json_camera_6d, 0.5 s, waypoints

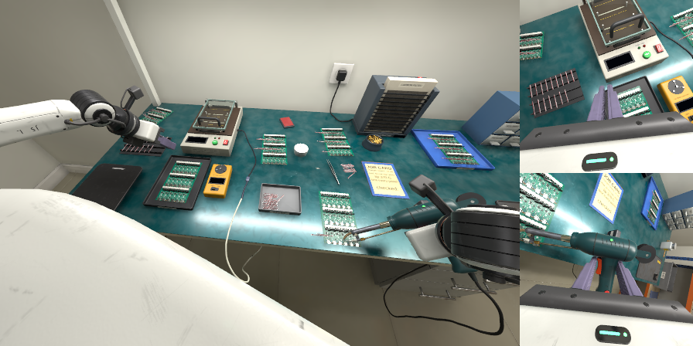R 393 130 413, 54 22 81, 80 -44 -41, 46. L -316 -98 659, 18 17 97, 95 24 -21, 7. Base. Head 27 50. Camera 521, 0 -64 -76
{"right": {"position": [0.393, 0.130, 0.413], "rotation": [-0.267, -0.867, 0.420, 0.796, -0.444, -0.411], "gripper": 0.046}, "left": {"position": [-0.316, -0.098, 0.659], "rotation": [0.270, -0.956, 0.114, 0.947, 0.242, -0.212], "gripper": 0.007}, "base": [0.000, 0.000, 0.000], "head": [0.471, 0.871]}

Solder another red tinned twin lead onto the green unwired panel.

{"right": {"position": [0.393, 0.129, 0.412], "rotation": [-0.272, -0.867, 0.419, 0.798, -0.446, -0.406], "gripper": 0.044}, "left": {"position": [-0.432, -0.114, 0.699], "rotation": [0.074, -0.993, 0.087, 0.996, 0.068, -0.064], "gripper": 0.008}, "base": [0.000, 0.000, 0.000], "head": [0.468, 0.871]}
